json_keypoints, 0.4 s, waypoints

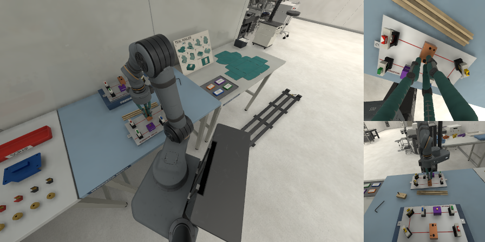R 349 -263 70, 1 0 -100, 59 -81 1, 18. Base. Camera -32 101 667, 22 -54 -81, -92 -38 0
{"arm": {"points": [348.1, -263.0, 189.8, 337.4, -247.8, 69.7, 360.0, -278.8, 69.9]}, "base": [0.0, 0.0, 0.000]}

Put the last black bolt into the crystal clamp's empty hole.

{"arm": {"points": [346.8, -285.3, 208.4, 333.9, -271.9, 88.3, 361.1, -299.0, 88.5]}}
